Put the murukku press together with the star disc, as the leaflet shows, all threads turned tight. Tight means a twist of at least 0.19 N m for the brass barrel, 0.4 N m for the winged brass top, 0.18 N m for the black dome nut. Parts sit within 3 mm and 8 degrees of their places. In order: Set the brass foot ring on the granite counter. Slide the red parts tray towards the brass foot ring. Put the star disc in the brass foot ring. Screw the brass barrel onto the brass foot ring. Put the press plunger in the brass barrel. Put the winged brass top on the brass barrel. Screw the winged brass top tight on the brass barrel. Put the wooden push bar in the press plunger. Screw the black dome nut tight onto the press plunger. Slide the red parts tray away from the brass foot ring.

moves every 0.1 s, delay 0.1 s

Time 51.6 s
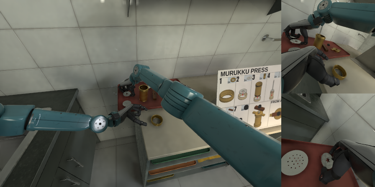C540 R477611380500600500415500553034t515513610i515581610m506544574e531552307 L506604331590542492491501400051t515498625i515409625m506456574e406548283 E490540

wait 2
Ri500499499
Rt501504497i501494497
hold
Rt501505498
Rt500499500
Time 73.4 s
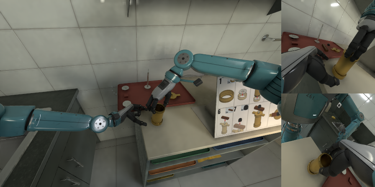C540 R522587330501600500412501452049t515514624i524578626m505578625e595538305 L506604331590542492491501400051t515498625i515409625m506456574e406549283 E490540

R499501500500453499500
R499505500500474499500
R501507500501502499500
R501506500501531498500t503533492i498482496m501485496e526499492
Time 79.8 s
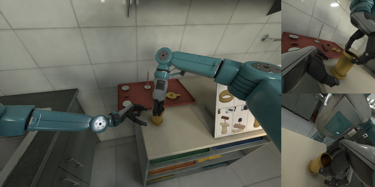C540 R521588330500600500468500405049t515514624i524578625m507578625e581539311 L506604331590542492491501400051t515498625i515409625m506456574e406549283 E490540

R501505501500557499500e548498479
R501505501500559500500e546496476
R501505501500559500500e540491475
R501505500500556500500e532488477
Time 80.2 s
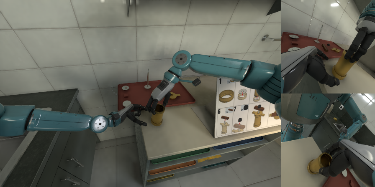C540 R521588330501600500410501457049t515514624i524578625m507578625e599537303 L506604331590542492491501400051t515498625i515409625m506456574e406549283 E490540

R501505500500549500500e522487482
R501505500500544500500e514488487
R501505500500541500500e509489491
R501506499500540500500t504533492i497483497e504495496
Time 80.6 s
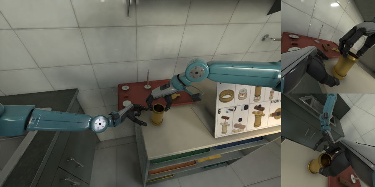C540 R521588330501600499404501527049t514514624i524578625m507578625e609531296 L506604331590542492491501400051t515498625i515409625m506456574e406548283 E490540

R501506499500540500500e496497502
R501505499500544500500
R501505500500548500500
R501505499500551500500
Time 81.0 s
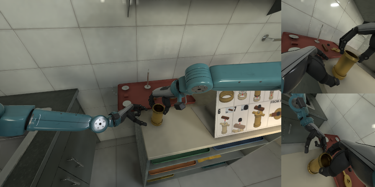C540 R521588330501600499435501576049t515514624i523578625m506578625e608529296 L506604331590542492491501400051t515498625i515409625m506456574e406549283 E490540

R500505499500554500500e460494525
R500505499501557500500e448494527
R500505499501558499500e445497525
R500505499500558499500e444493519
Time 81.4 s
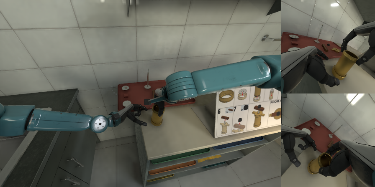C540 R521588330499600499506501600049t515514624i523578625m506578625e593527305 L506604331590542492491501400051t515498625i515409625m506456574e406548283 E490540

R500505499500558499500e442477510
R500505499501558499500e445467503
R500505499501558499500e449472498 Le499500500
R500505500501553500500e461483497
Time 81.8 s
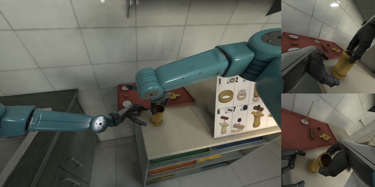C540 R521589330499600500578501563049t515514624i523578625m506578625e571519310 L506605331590542493491501400051t515498625i515409625m506456574e406549283 E490540

R500505500501543500500e473495499
R500505499500535499500e476493497
R500505499500532499500e467475487
R500505500501523500500e470476487
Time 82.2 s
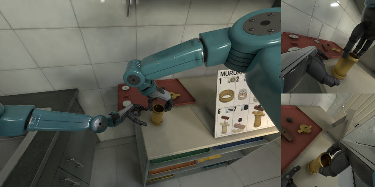C540 R521588330499600500600501503049t516514624i523578625m506578625e558513308 L506604331590542492491501400051t515498625i515409625m506456574e406549283 E490540

R500504501e484489493
Re495497498
Rt500533492
hold
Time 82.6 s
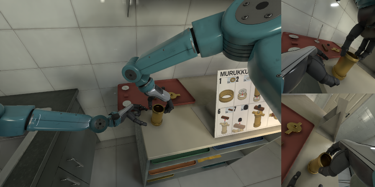C540 R521588330499600500599501483049t517514624i523579625m506578625e551506305 L506604331590542492491501400051t515498625i515409625m506456574e406549283 E490540

hold
R500499501
R501496501501494499500e504499500
R501497501501473499500e513499501
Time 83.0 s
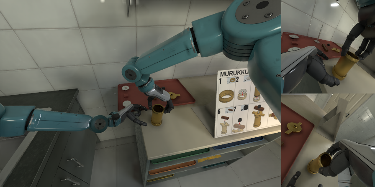C540 R521588329499600500599501484049t516514624i523579625m506578625e551506304 L506604331590542492491501400051t515498625i515409625m506456574e406549283 E490540

R502498501501453500500e525500502
R501498501501444500500
R500499501501443500500
R500498501500443500500
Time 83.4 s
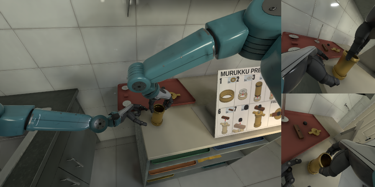C540 R521588330500600500588500548049t515514624i523579625m506578625e559505305 L506604331590542492491501400051t515498625i515409625m506456574e406548283 E490540

R500499500500443500500e542492491
R501499500500444500500
R500499499499444500500e559512491
R500499500499443500500e567527490
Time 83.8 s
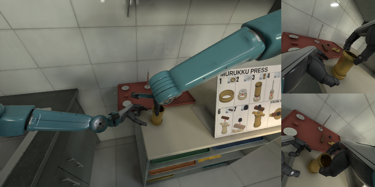C540 R521588330500600500534500594049t515514624i523579625m506578625e576503301 L506604331590542492491501400051t515498625i515409625m506456574e406549283 E490540

R501499501500444501500
R502499501500448501500
R501499501500452500500
R500502502500468501500
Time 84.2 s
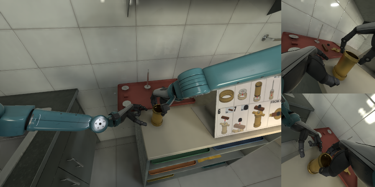C540 R521588329501600499448501586049t515514624i523578625m506578625e599513296 L506604331590542492491501400051t515498625i515409625m506456574e406549283 E490540

R500506502500488501500
R500507500499515500500e500517508
R500506500499539500500e487518517
R501505500499554501500e470506522
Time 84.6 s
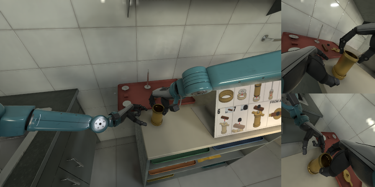C540 R521589330500600500444501583049t513514624i523578625m506579625e604517295 L506604331590542493491501400051t515498625i515409625m506456574e406549283 E490540

R501505500500558500500e456496525
R501505500500559500500e446494524
R501505500500559500500e444496521
R500505500500559500500e443496516
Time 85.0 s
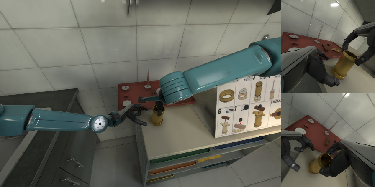C540 R521588330499600500522500598049t513514624i523578625m506579625e589516304 L506603331590542492491501400051t515498625i515409625m506456574e406548283 E490540

R500505500500559499500e450501513
R500505499499559499500t505532492i499483497e455506508
R500505499499559499500e459498503
R500505499500552499500e463492499
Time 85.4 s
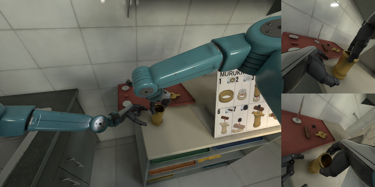C540 R521589330499600500587501550049t513515624i524578625m506579625e569516309 L506604331590542492491501400051t515498625i515409625m506456574e406549283 E490540

R500505499500542499500e476497499
R500505499500535500500e474486493
R500505499500530500500e467476487
R499504500501519500500e475483490
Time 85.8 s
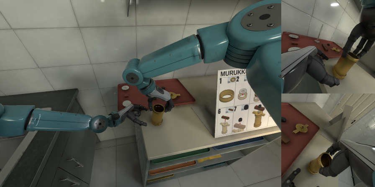C540 R521588330499600501600501494049t515514624i524578625m507578625e556511307 L506604331590542492491500400051t515498625i515409625m506456574e406549283 E490540

Re489496497
hold
hold
R500500500t505532492
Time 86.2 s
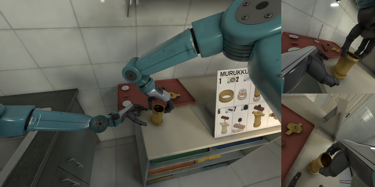C540 R521589330500600501599501483049t515514624i524578625m507579625e551506305 L506604331590542492491501400051t515498625i515409625m506456574e406549283 E490540

R500497500500497500500
R500497500499478500500e511501502
R500498500500457499500e523503504
R500499500501446500500
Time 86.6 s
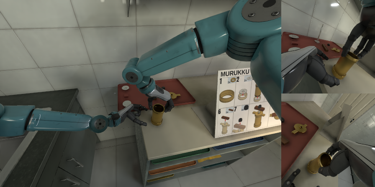C540 R521588330499600500600501505049t517514624i524578625m507578625e553506304 L506604331590542492491501400051t515498625i515409625m506456574e406549283 E490540

R500499500500443500500
R500498500500443500500e533489492
R500498500500443500500t501533492
R501498500500443500500
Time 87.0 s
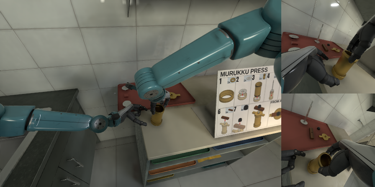C540 R521588330499600500564500577049t517514624i524578625m507578625e566504304 L506604331590542492491500400051t515498625i515409625m506456574e406549283 E490540

R501499500500443500500e558511491
R500499500500443500500e563523490
R500499501500444500500
R501499502500448501500
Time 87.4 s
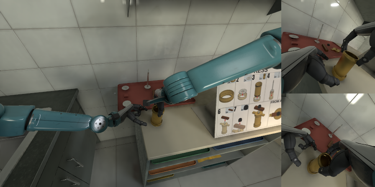C540 R521588329500600499486501599049t517514624i524578625m507578625e588508300 L506604331590542492491501400051t515498625i515409625m506456574e406549283 E490540

R501499501499451501500
R501499501499456500500
R500499502500462500500
R500499502500466501500e510514498
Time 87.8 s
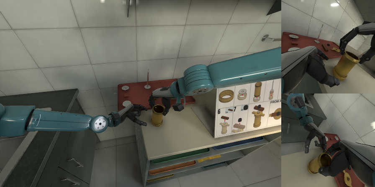C540 R521589329501600499427502568049t517514624i524578625m507578625e603514294 L506604331590542492491501400051t515498625i515409625m506456574e406549283 E490540

R500499502500466501500e510527503
R500499501500463500500t501533492e509538508
R500499500500461500500e501541511
R500499500499457500500e492539515
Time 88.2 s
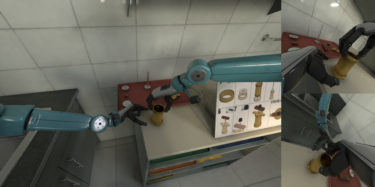C540 R521588330501600500403501523049t516514624i524578625m506578625e607523294 L506604331590542492491501400051t515498625i515409625m506456574e406548283 E490540

R500499500500451500500
R499499500500445500500
R499499500500443500500
R499499499500442500500e452505525
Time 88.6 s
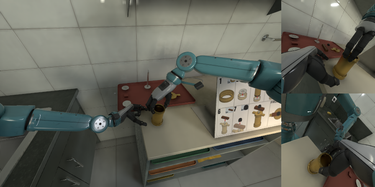C540 R522588330501600500412501453049t516514624i524578625m507578625e600536302 L506604331590542492491500400051t515498625i515409625m506456574e406549283 E490540

R499499499500442499500
R499500500500451499500
R499505500500472499500
R500507500501499499500e498499501
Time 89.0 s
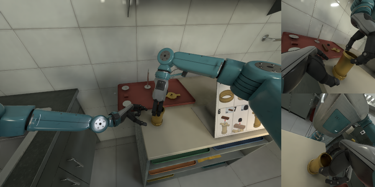C540 R521589330500600500466500406049t516514624i524578625m507578625e582539311 L506604331590542492491501400051t515498625i515409625m506456574e406549283 E490540

R501506500501528499500e524498493
R501505501501549498500e542499485
R501505501500557499500e548498479
R501505501500558499500e546495476
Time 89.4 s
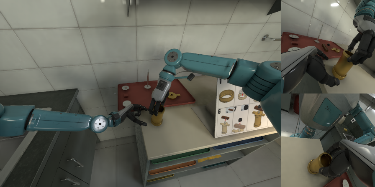C540 R521589330501600500429501430049t515514624i524578625m507578625e589538308 L506604331590542492491501400051t515498625i515409625m506456574e406549283 E490540

R501505501500558500500e541491475
R501505500500556500500e534488476
R501505500500550500500e525486480
R501505500500545500500
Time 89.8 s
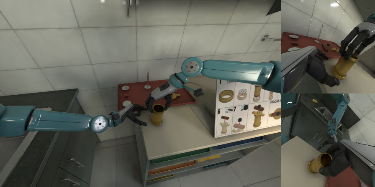C540 R521589330501600499400501502049t515514624i524578625m507578625e605534299 L506604331590542492491501400051t515498625i515409625m506456574e406549283 E490540

R501505500500542500500
R501506499500540500500
R501506499500540500500
R501505499500543500500
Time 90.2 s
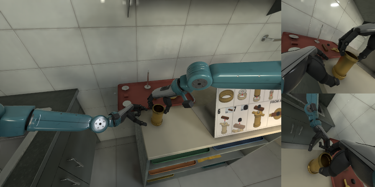C540 R521589330501600499418501558049t515514624i524578625m507578625e609529295 L506604331590542492491501400051t515498625i515409625m506456574e406549283 E490540

R501505499500547500500
R500505499500551500500 L505502500
R500505500500554500500 L518508499
R500505500500557500500e449496527 L527513499
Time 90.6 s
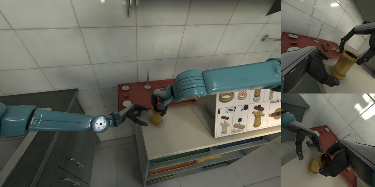C540 R521589330500600499464501593049t515514624i524578625m507578625e603528300 L507604331590542492491501400051t515498625i515409625m506456574e406549283 E490540

R500505500501558500500e445497525 L527513498
R500505499500558499500e445496520 L521510499
R500505498500558499500e445487513 L517508499
R500505498500549499500e452478505 L512506499
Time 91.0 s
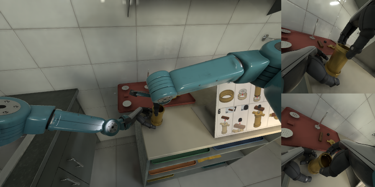C540 R521589330499600499553501585049t513514624i524578625m507579625e582526309 L518609330590542492491501400051t515498625i515409625m506456574e416552287 E490540

R500505499501528499500t506532492e473484501 L506503500
hold
R501505501
R501505501500501500500
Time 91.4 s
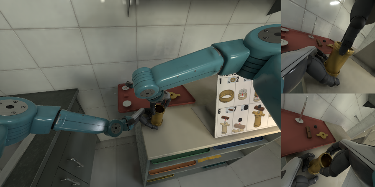C540 R521589330500600500578500562049t513514624i524578625m507579625e570519310 L520610330590542493492501400051t515498625i515409625m506456573e419553288 E490540

hold
Rt508533492 Li500502500
Lt500497500i500505500
Li500506500
R500505501 Lt501497500i500505500
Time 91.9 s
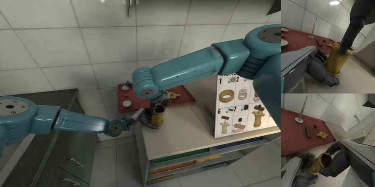C540 R521589330500600500579500562049t513514624i524578625m507579625e570520310 L520610330590542493492501400048t515497625i515412625m506456574e419553288 E490540

Lt500497500i500505500
Lt500497500i500505500
Lt500497500i500505500
Lt500497500i500505500
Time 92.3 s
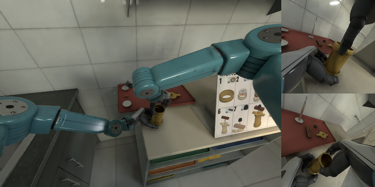C540 R521589330500600500579500562049t514514624i524578625m507579625e570520310 L520610330590542493492501400041t515493625i515419625m506456574e419553288 E490540

Rt509533491 Lt500497500i500501500
Lt500499500i500503500
Lt501487499i501515498m500500499
Lt502474497i503526495m500500497
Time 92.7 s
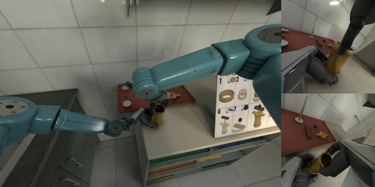C540 R521589329500600500579500562049t515514624i524578625m507579625e570520310 L520610330590542493492501400039t515492625i515420625m506456574e419553288 E490540

Lt502468495i503531492
R500504502501505501500e495498500 Lm500500497
R500503502501511501500e489493499 Lt502468494i503533491m500500497
R500503502501515500500e487493499 Lt503468494m500500497
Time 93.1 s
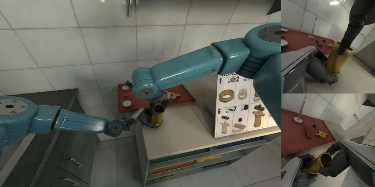C540 R521589329500600500580500560049t516514624i524578625m507579625e570519310 L520610330590542492491501400036t514490625i515422625m506456570e419552288 E490540

R500502502501517500500e486494500 Lm500500497
R500502502501520500500e484492498
R501502502501523500500e483490497 Lm500500497
R501502502501523500500e484491497
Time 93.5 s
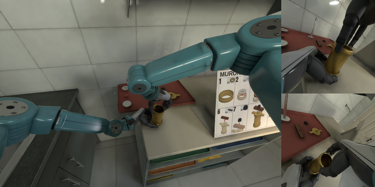C540 R521589330500600500593500537049t514514624i524578625m507579625e564516310 L520611330590542492491501400036t514490625i514422625m506456567e419553288 E490540

R500502502501520500500 Lm500500497
R501502501501513500500
R501502501501507500500t512533492m498483496
hold
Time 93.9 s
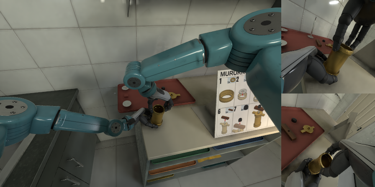C540 R521589329500600500599500516049t511515624i525578625m508579625e560514309 L520610330590542491490501400036t513489624i514421625m506456563e419553288 E490540

hold
R501503501t509520497i497489499m499489498
Rt501503500i500498500m500498500
Rt500499500i500501500m500501500
Rt501499500i500502500m500501500 L500501500500498500500
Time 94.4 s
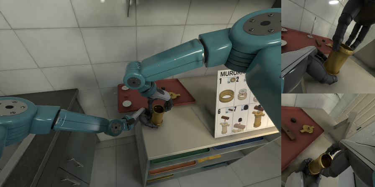C540 R521589329500600500599500515050t511514624i525578625m507580626e560514309 L520610330590542491490500401036t513489624i514421625m506456563e419553288 E490540

Rt501499500i500502500m500502500
Rt501498500i500502500m500502500 Lt505468494m500499499
Rt502493500i500507500m500507500
Rt504493500i499506500
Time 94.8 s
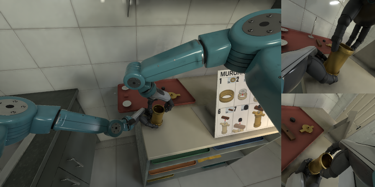C540 R521589329500600500599500514056t511511624i525581625m507582626e560514309 L520610330590542492491501400036t514490625i514422625m506455563e419552288 E490540

R500500501t503496500i499503500m500502500
Rt502500501
R500491501e500493497
R500470502502499501500t501502500e501473488
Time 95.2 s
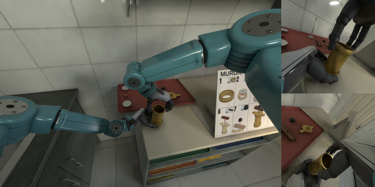C540 R521589330500600501599500514066t514506624i524586625m507587626e559514309 L520610330590542493491501400037t515490625i514422625m506455562e419552288 E490540

R499456509505499501500e500466484
R498461524509499501500e499476488 Lt503467493
R497475540512499502500
R496488550515498503500 L500501501
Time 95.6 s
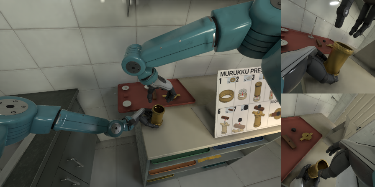C540 R521575335498600508599500515064t515508624i524586625m507586626e559504304 L520611330590542493492501400037t515490625i514422625m506455562e419553288 E490540

R496494553516498503500
R496497554517498502500
R495498555517498502500e492517508
R495498555517497503500e496524511
